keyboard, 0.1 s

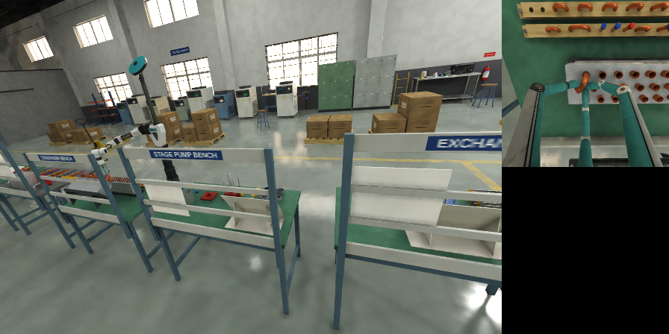R -1861 895 2245, 0 100 0, 62 0 -78, 10, tips 0 -19 200, 6 4 199, -6 4 199. Base. Camera 1079, -5 41 91, 99 13 0

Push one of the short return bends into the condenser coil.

> x1 thumb 0 -2 1 index 2 1 1 middle -1 2 1
